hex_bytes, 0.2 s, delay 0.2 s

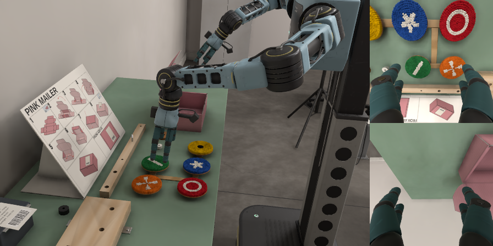R 89 481 1667, -57 82 8, -14 0 -99, 112, tips 19 -66 131, 19 66 131, -19 66 131, -19 -66 131. L -45 561 992, -10 99 2, -13 1 -99, 112, tips 18 66 131, 19 -66 131, -19 -66 131, -19 66 131. Base. Camera 1432, 2 44 90, 100 -3 0

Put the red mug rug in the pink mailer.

8057F08008008008000008008008008008008008008008008008008008037F27F78008008000008008008008008008008008008008008008007FB819801
